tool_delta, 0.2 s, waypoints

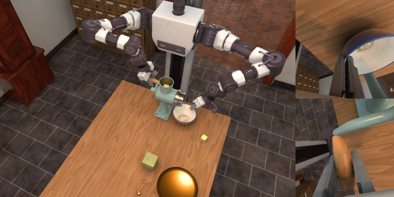R 25 1044 939, 38 93 1, -41 18 -89, 28. L 244 1104 787, -47 87 11, -75 -33 -57, 3. Camera 1149, -1 79 62, 100 1 0

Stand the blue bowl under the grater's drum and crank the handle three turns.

R521489443499501500472 L499499500499500499497
